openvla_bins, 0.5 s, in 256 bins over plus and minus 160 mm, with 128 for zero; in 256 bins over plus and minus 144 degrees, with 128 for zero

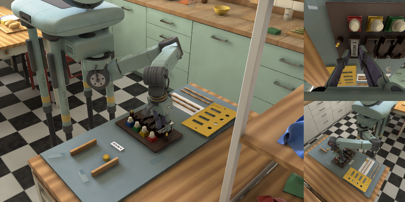R 50 95 1188, 16 74 65, -68 -40 62, 26. Base. Camera 770, 1 -85 -53

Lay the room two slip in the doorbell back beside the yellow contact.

129 113 122 128 126 127 56 128 128 128
